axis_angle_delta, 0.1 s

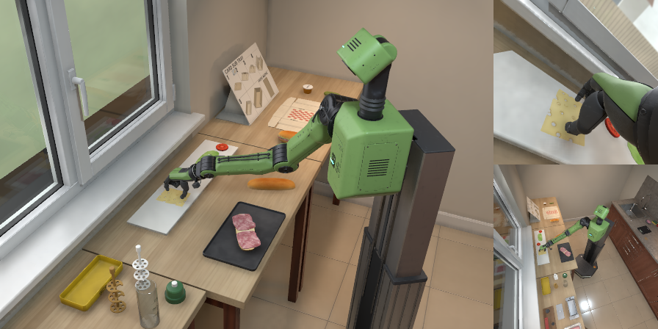R 572 -512 36, 19 -18 -97, 80 -54 26, 33, tips 14 15 124, 15 81 125, 6 44 74, -10 40 66. Base. Camera 606 1194 1281, -15 -82 -55, -99 17 2

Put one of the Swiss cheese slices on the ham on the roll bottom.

position: -1.6 0.8 -0.2; rotation: 0.88 -0.48 0.00 0.5; gripper: 3.5; thumb: 0.1 -0.2 0.0; index: 0.0 0.0 0.0; middle: 0.0 0.0 0.0; ring: 0.0 0.0 0.0
base: 0.0 0.0 0.0
